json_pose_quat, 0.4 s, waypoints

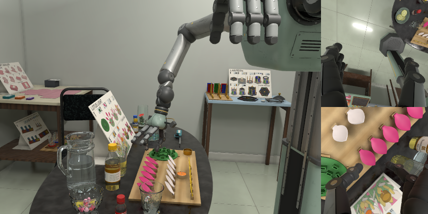R 411 -289 99, 25 25 -93, 70 62 35, 49, tips 0 -34 145, 23 102 129, 0 32 147, -23 102 129. L 376 414 550, 0 0 -100, 0 -100 0, 126, tips 0 76 145, 23 -74 147, 0 -74 147, -23 -74 147. Base. Camera 537 823 530, -14 -97 -22, -99 13 3
{"right": {"position": [0.411, -0.289, 0.099], "rotation": [0.062, 0.402, 0.898, 0.170], "gripper": 0.049, "thumb": [0.000, -0.034, 0.145], "index": [0.023, 0.102, 0.129], "middle": [0.000, 0.032, 0.147], "ring": [-0.023, 0.102, 0.129]}, "left": {"position": [0.376, 0.414, 0.550], "rotation": [0.001, 1.000, 0.000, -0.001], "gripper": 0.126, "thumb": [0.000, 0.076, 0.145], "index": [0.023, -0.074, 0.147], "middle": [0.000, -0.074, 0.147], "ring": [-0.023, -0.074, 0.147]}, "base": [0.000, 0.000, 0.000]}

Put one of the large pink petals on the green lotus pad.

{"right": {"position": [0.411, -0.289, 0.047], "rotation": [0.059, 0.403, 0.898, 0.170], "middle": [0.000, 0.032, 0.146]}, "left": {"rotation": [0.001, 1.000, 0.000, 0.000]}}
